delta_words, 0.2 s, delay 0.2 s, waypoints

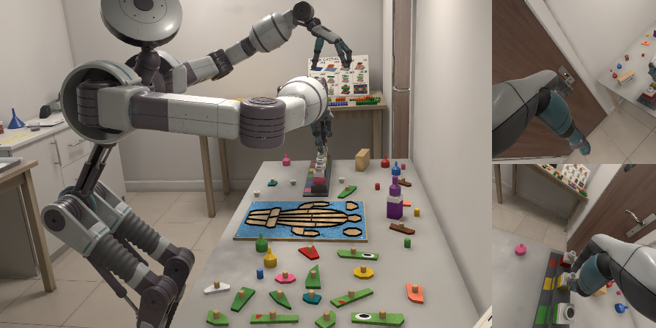R 244 455 1674, 1 100 2, 48 -2 88, 7, tips 21 39 153, 24 76 155, 9 56 78. L 340 202 2026, 0 100 0, -88 0 48, 119, tips 22 14 152, 30 -130 154, 6 -130 154. Base. Camera 557, -2 29 96, 100 8 0

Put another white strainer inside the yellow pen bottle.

R right 1 up 11 near 2 tipnear 1 ccw 1 open 6t500494500i500506500m500500502 L near 1 tipaway 0 B500500500
